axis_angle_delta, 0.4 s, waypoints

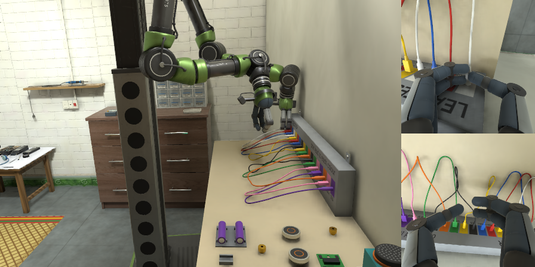R 331 -212 933, 0 0 -100, -12 99 0, 13, tips 0 -16 130, 12 15 131, -12 15 131. L 484 47 856, -12 -25 -96, 15 95 -27, 0, tips 0 8 125, 12 -7 129, -12 -9 131. Base. Camera 88 -1228 1225, 3 96 -27, 100 -4 -5

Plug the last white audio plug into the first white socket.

right position: 0.0 0.0 0.0; gripper: 1.3; thumb: 0.0 0.0 0.0; index: 0.0 0.0 0.0; middle: 0.0 0.0 0.0
left position: 1.6 -0.3 0.2; rotation: 0.47 -0.40 -0.78 0.9; thumb: 0.0 -1.7 -1.2; index: 0.0 1.6 -1.1; middle: 0.0 1.8 -1.2
base: 0.0 0.0 0.0
